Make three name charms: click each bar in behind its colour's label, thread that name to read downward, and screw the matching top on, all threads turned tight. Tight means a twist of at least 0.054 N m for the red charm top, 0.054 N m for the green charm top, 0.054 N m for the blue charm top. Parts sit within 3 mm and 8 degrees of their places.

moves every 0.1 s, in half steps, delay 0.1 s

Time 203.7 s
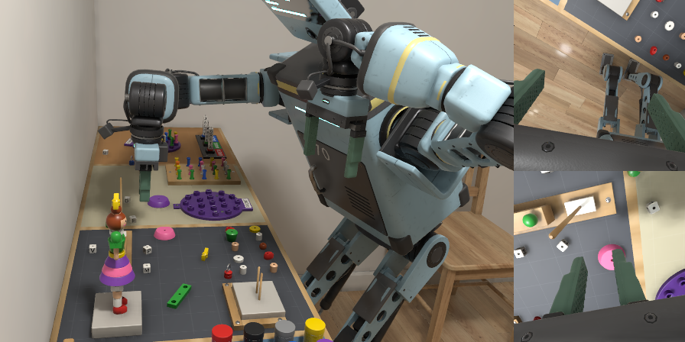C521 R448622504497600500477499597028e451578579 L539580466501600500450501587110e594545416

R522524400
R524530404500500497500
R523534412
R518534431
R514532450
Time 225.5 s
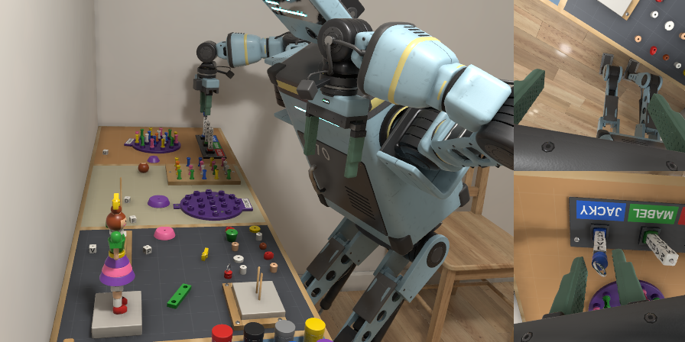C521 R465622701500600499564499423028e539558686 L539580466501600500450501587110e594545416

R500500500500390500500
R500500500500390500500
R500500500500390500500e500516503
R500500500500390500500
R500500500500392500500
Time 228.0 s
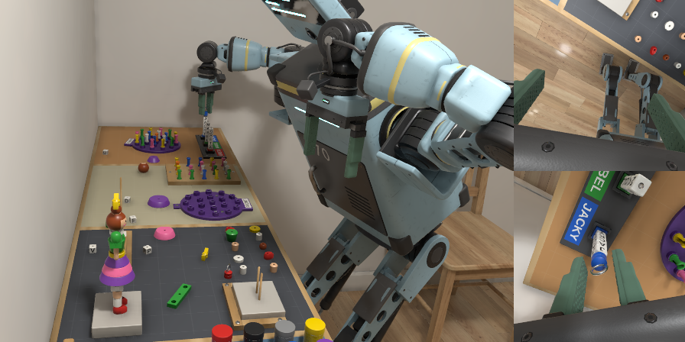C521 R465623701500600499454500411028e540568687 L539580466501600500450501587110e594545416

hold
R500500500
R500500500500500500482
hold
hold
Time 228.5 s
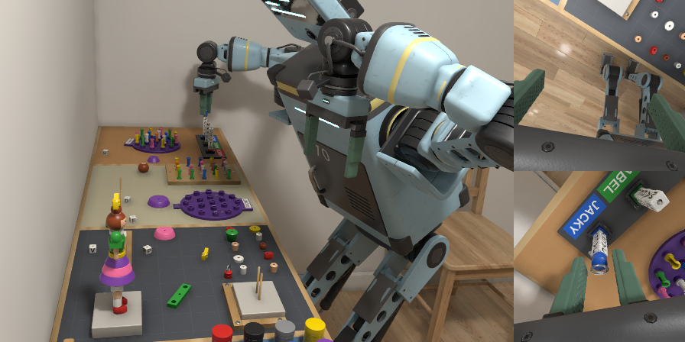C521 R465623701500600499464500407017e540568687 L539580466501600500450501587110e594545416

hold
R500500500500526500500
R500500500500570500500e499504502
R500500500500600500500
R500500500500608500500
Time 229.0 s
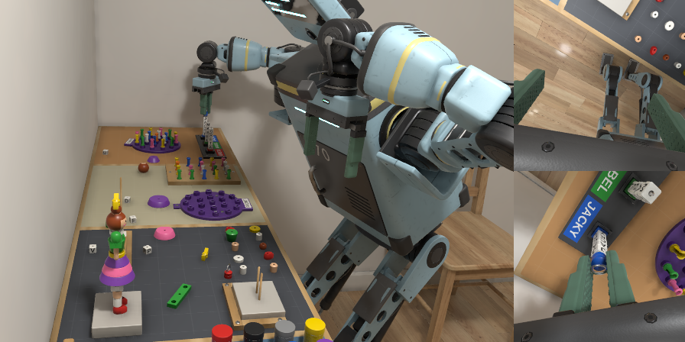C521 R465623701500600499435500424016e540568687 L539579466501600500450501587110e594544416

R500500500500608500500
R499500502500610500500e501496498
R499500502500610500500
R498500499500610500500e500500500
R498500499502610501500
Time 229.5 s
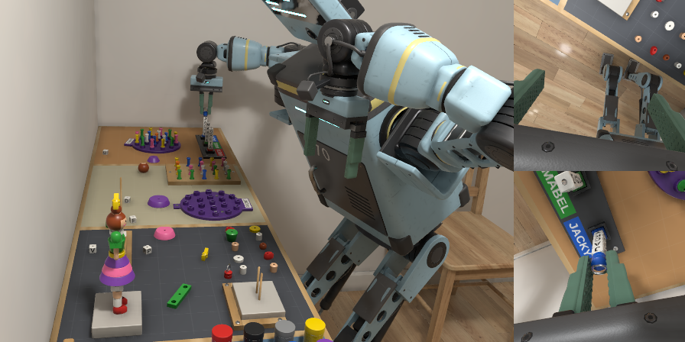C521 R465623701501600499401501517016e540567687 L539580466501600500450501587110e594545416

R497500500502610501500
R497500500500610500500e501494498
R497500500500610500500
R497500500500610500500e500498500
R497500500502610501500
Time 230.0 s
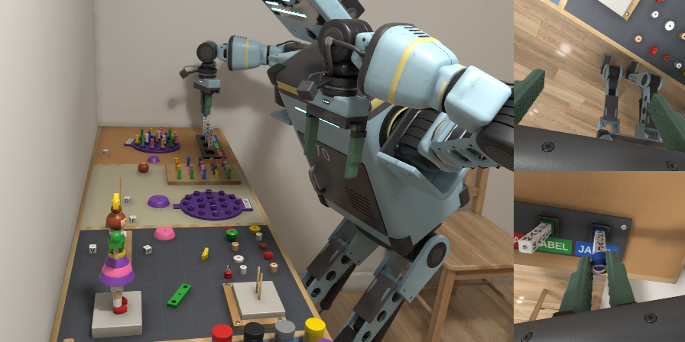C521 R465623701501600499454501589016e540565687 L539580466501600500450501587110e594545416

R497500500502610501500
R497500500500610500500e501494498
R497500500500610500500
R497500500502610501500e500496500
R497502500502610501500
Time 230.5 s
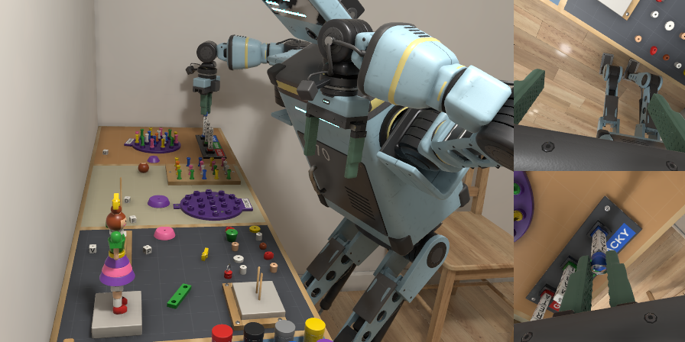C521 R465623701501600499561500579016e540563687 L539580466501600500450501587110e594545416

R497502500500610500500
R499502502500610500500e498494499
R499502502500610500500
R499502502500610500500
R499502502500610500500e498490499
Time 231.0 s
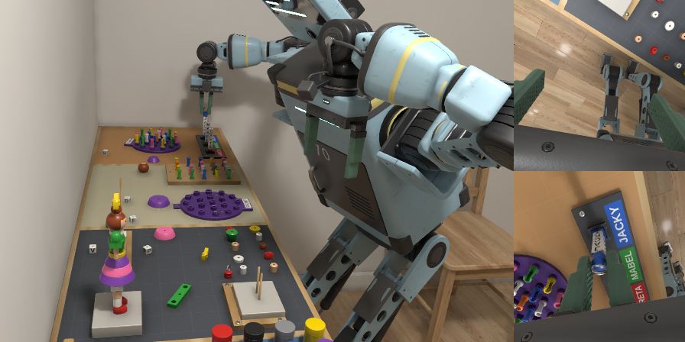C521 R465623701500600499600499498016e540561686 L539580466501600500450501587110e594545416

R499502502500610500500
R499502502500610500500e498490499
R499502502501610498500
R499502502501610498500e498490499
R500502500500586500500
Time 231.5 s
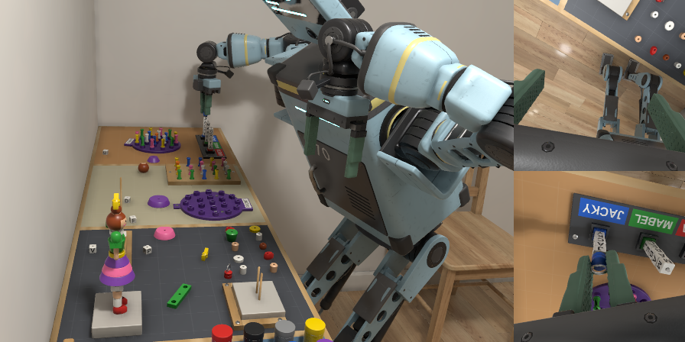C521 R465623701501600499541499409016e539557686 L539580466501600500450501587110e594545416

R500502500500544500500
hold
hold
R500502500500498500512
hold
